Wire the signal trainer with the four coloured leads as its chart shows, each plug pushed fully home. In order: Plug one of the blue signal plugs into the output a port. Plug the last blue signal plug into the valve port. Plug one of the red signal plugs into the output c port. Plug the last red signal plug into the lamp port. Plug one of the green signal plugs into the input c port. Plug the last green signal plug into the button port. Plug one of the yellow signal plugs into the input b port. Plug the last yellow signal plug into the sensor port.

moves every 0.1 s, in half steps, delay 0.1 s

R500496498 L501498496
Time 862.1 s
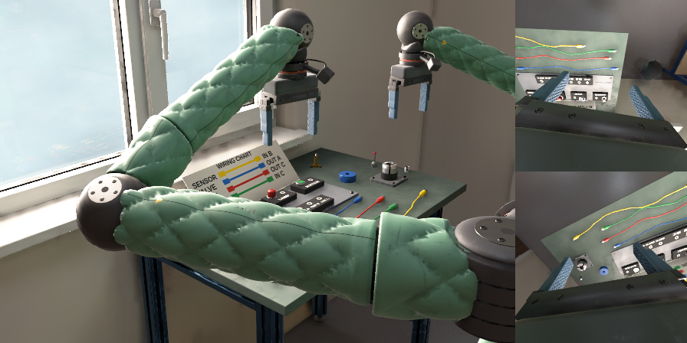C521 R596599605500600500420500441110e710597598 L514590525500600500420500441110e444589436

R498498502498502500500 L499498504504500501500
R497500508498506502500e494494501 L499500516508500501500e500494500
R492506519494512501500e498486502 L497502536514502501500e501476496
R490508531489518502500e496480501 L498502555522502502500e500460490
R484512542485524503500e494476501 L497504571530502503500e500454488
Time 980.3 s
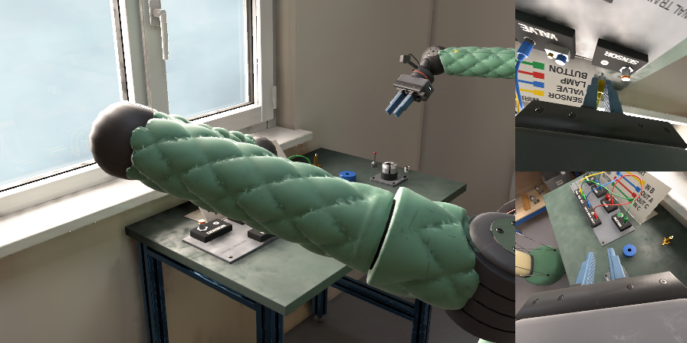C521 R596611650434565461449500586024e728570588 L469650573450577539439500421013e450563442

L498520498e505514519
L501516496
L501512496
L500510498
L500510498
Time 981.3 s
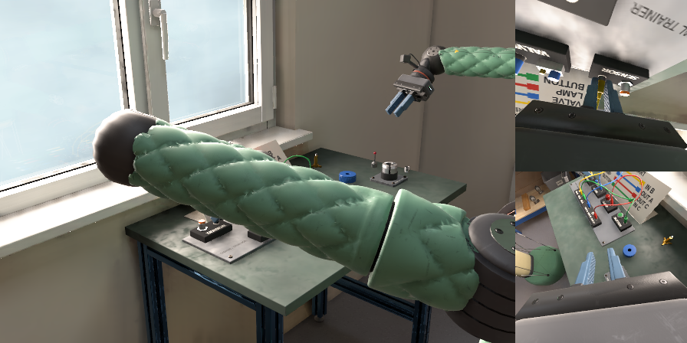C521 R596611650434565461449500586024e728570588 L469658574449576540439500421013e450566444

hold
hold
L500508498
L500500498
L500496498
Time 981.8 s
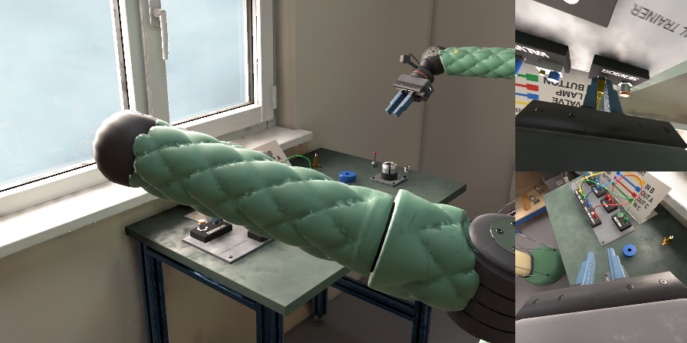C521 R596611650434565461449500586024e728570588 L468658574448576539439500421013e450567444

L500494498
hold
hold
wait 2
L500494498502500500515
L500496498502500500511
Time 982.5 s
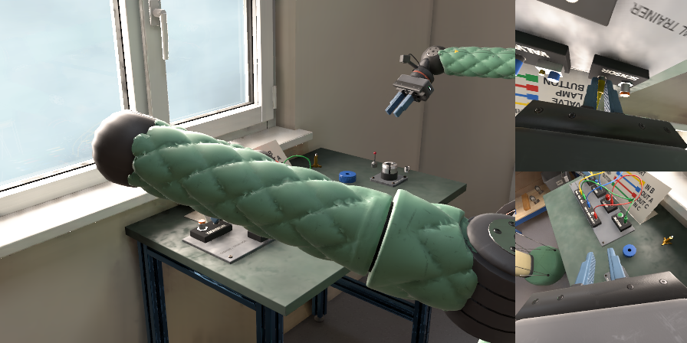C521 R596611650434565461449500586024e728570588 L468658574449577539439500421013e450566444

hold
hold
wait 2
L498498498
hold
hold
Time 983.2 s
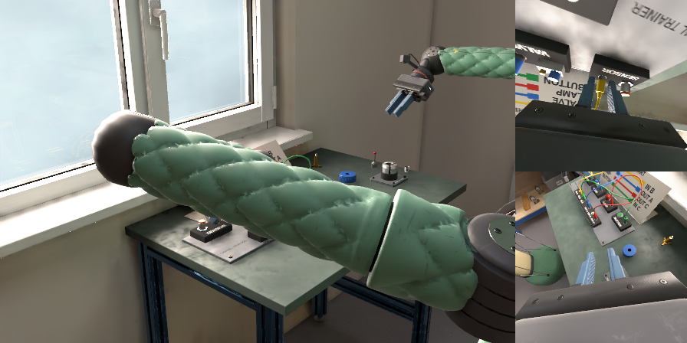C521 R596611650434565461449500586024e728570588 L468658574449577539439500421024e450566444

L503492494
L505486493
L510470492
L512454488
L515434486498500498500e507470497
L513422486495500495500e507462493
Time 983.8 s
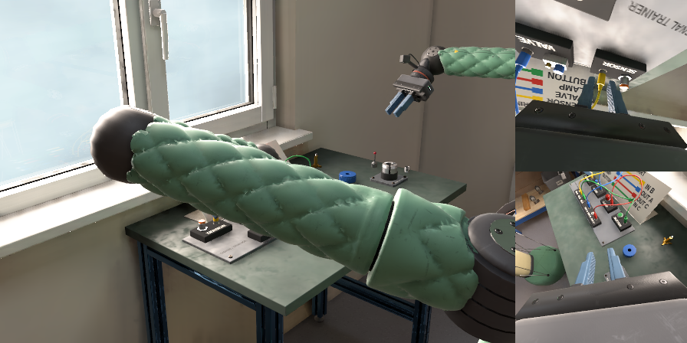C521 R596611650434565461449500586024e728570588 L470652572449576540439500421024e450563442

L510406488494500491500e508458489
R500496498500500500506 L507404483490500486506
L503406474489500484500
R499496496500500500519 L499414459487500483519
L496422444485500481500
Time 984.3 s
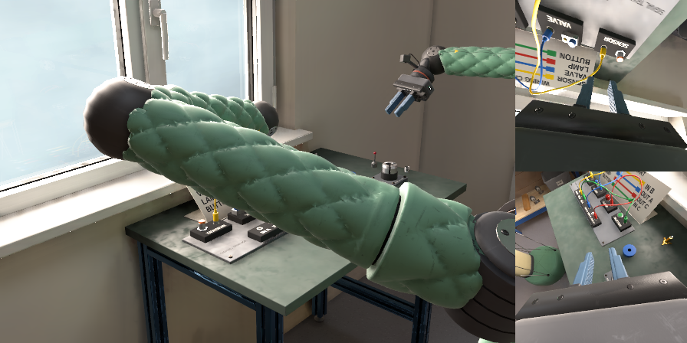C521 R596611651434565461449500586030e728570588 L473629568457584534439500421030e451552434

R501496496500500500512 L497428430485500481512
R500496498 L494432422485500481500e494484446
R500496498500500500513 L493434417485498481513
L493434417485498481500
R500498498500500500512 L492438419485500483512
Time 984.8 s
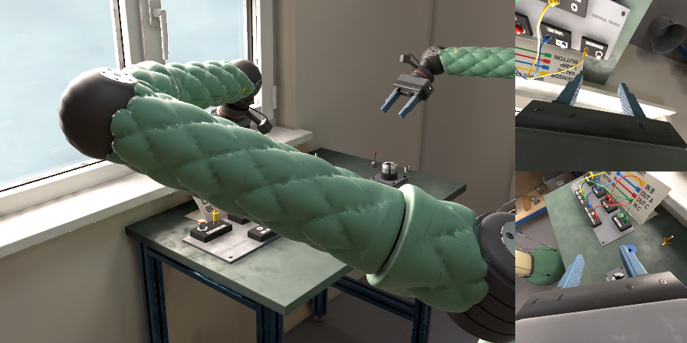C521 R596611650434564461449500586068e728570588 L472610550472593522439501421068e449546417

L491444425487500483500
L493452438488500486500
L496466453492500490500
L498478469493500495500e501496494
Le503494507
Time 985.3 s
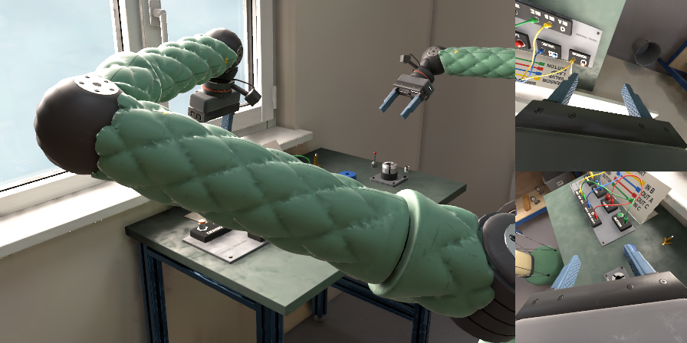C521 R596611650434564461449500586080e728570588 L470596533485598513439501421080e448546403

L499496494
hold
hold
R499494496
hold
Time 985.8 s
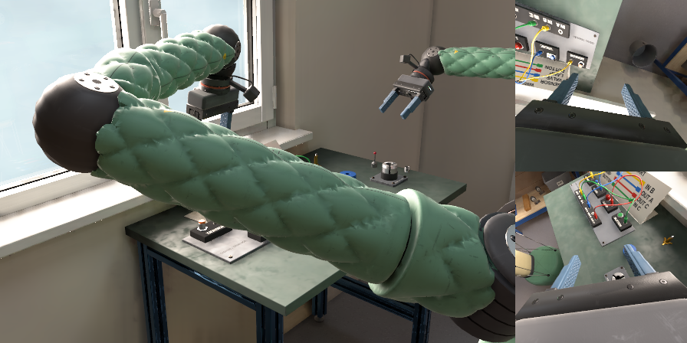C521 R596611651434564461449500586080e728570588 L470595531486598510439500421080e448544402

hold
hold
hold
hold
hold
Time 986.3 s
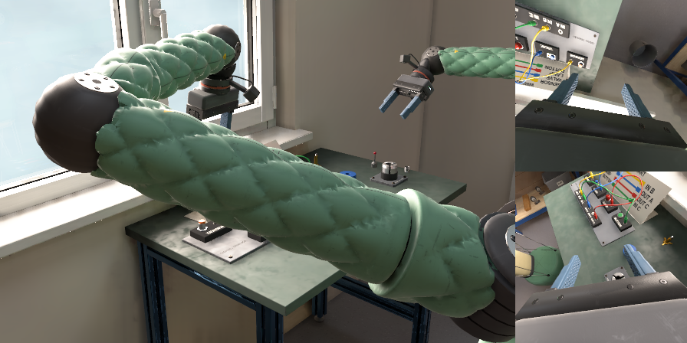C521 R596611650434564461449500586080e728570588 L470595531486598510439500421080e448544402

hold
hold
hold
hold
hold
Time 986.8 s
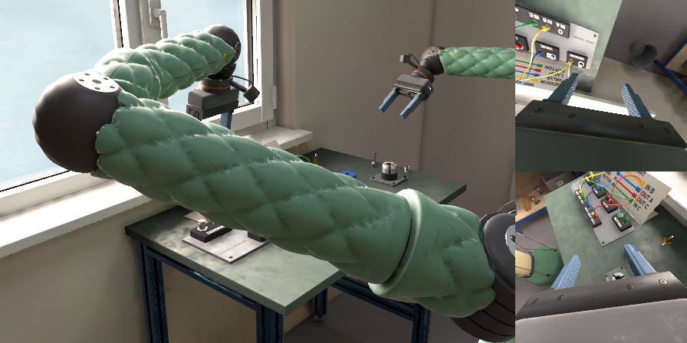C521 R596611650434564461449500586080e728570588 L470595531486598510439500421080e448544402

done
